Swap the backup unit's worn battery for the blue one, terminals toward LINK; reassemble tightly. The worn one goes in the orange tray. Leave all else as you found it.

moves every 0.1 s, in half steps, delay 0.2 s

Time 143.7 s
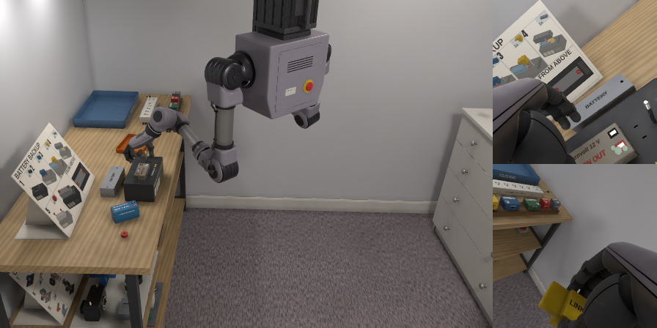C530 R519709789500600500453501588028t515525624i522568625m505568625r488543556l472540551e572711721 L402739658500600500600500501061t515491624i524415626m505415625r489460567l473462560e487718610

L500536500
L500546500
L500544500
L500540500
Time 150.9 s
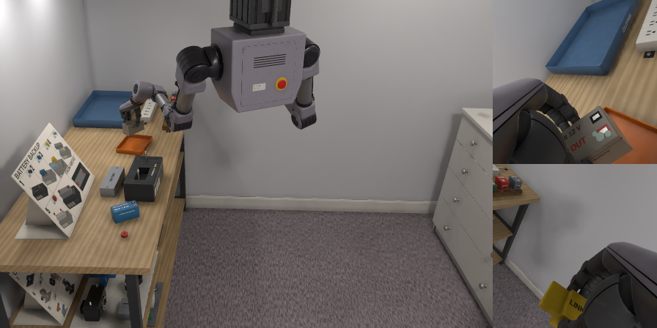C530 R533709797500600500476500597028t515525624i522568625m505568625r488543556l472540551e568711718 L371748757501600499581499441039t515479624i523426625m505426625r488457556l472460551e439702678

hold
L500496500
L500500500
L498520501
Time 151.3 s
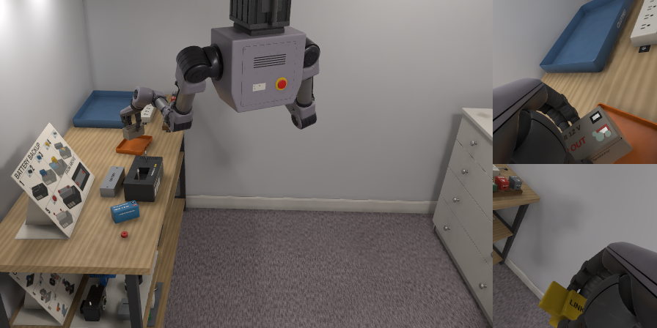C530 R533709797500600500476501597028t515525624i522568625m505568625r488543556l472540551e569711718 L371752757500600500580500440039t515479624i523426625m505426625r488457556l472460551e439702677

L496540502
L496550500
L498544501503500501500
L499534503
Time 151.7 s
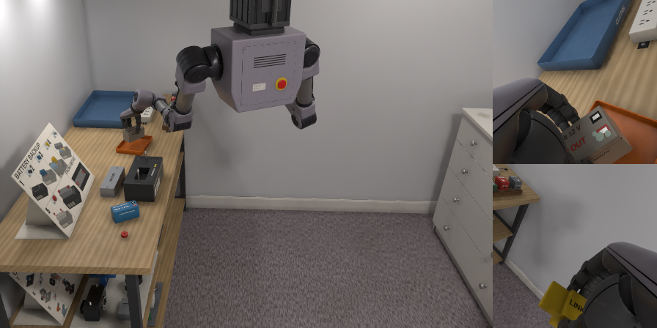C530 R533709797500600500476501597028t515525624i522568625m505568625r488543556l472540551e569711718 L371756757500600500580500440039t515479624i523426625m505426625r488457556l472460551e438702678

L500530500t504472492i499514497m500516495
L498516501t501490498i500505499m500505498
Lt499500500i500499500m500499500
Lt499500500
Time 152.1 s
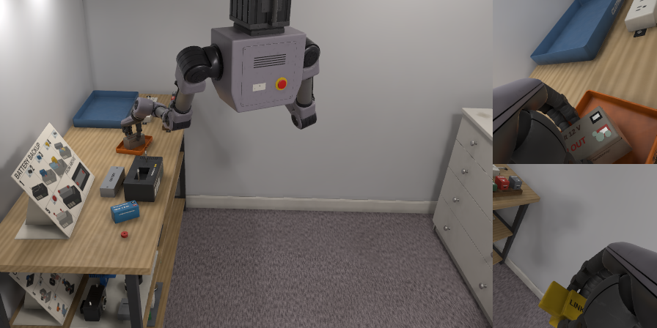C530 R533709797500600500476501597028t515525624i522568625m505568625r488543556l472540551e569711718 L370766757500600500580500440039t515479624i523426625m505426625r488457556l472460551e437702678

Lt499500500i500499500m500499500
Li500499500m500499500
Lt500502500i500497500m500497500
L500502500t500507499i501493500m500493500r500501503l500501502
Lt500510499i501491500m500491500r500501505l500501504
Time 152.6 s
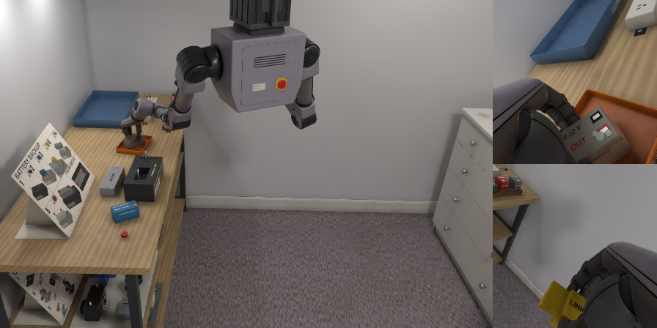C530 R533709797500600500476501597028t515525624i522568625m505568625r488543556l472540551e569711718 L370766757500600501580500440044t515482624i523423625m505423625r488457556l472460551e437701678

Lt500507500i501494500m500494500r500501505l500501504
Lt500502500i500499500m500498500r500501506l500501505
Lm500502500r500501505l500501504
Li500502500m500502500r500501504l500501503
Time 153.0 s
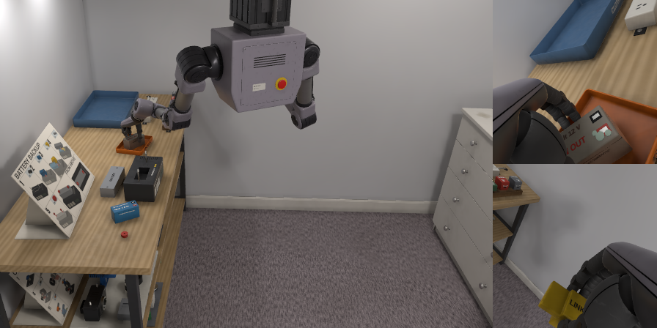C530 R533709797500600500476501597028t515525624i522568625m505568625r488543556l472540551e569711718 L370767757500600501580501440062t515491624i524415625m505415625r488458561l473461555e437701678

Ll500501502
Lt500499501
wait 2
L500482500
L500464500
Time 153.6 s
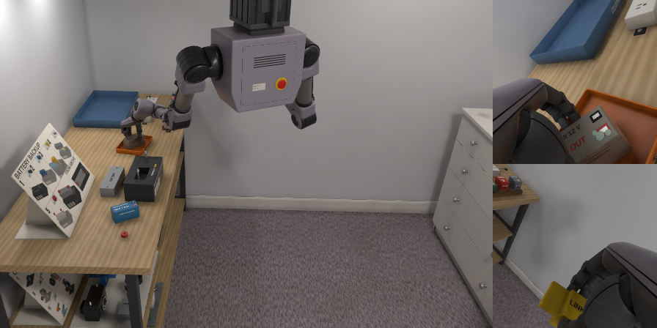C530 R533709797500600500476500597028t515525624i522568625m505568625r488543556l472540551e569711718 L370767757500600501580500440058t515490625i524417625m505417625r489460566l473463559e437701678

L501450502
L500438500
L500410500
L500384500
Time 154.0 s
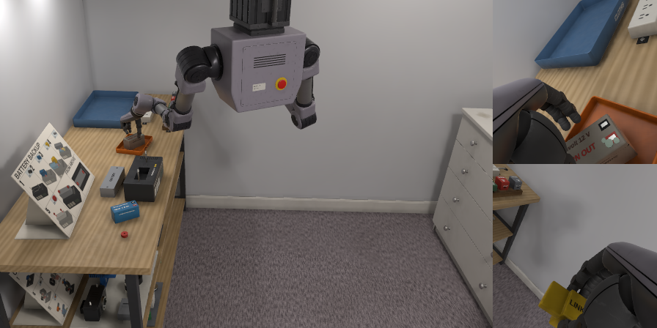C530 R533709797500600500476501597028t515525624i522568625m505568625r488543556l472540551e569711718 L370759757500600501580501440058t515489625i524417625m505417625r489460566l473463559e438702677

L499372503
L499370503
L500390500
L500420500
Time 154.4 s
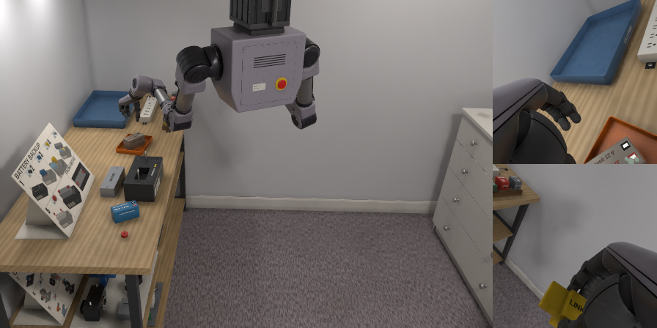C530 R533709797500600500476501597028t515525624i522568625m505568625r488543556l472540551e569711718 L370735757500600501580501440058t515489625i524417625m505417625r489460566l473463559e438702678

L500460500
hold
L500498500
L500500500
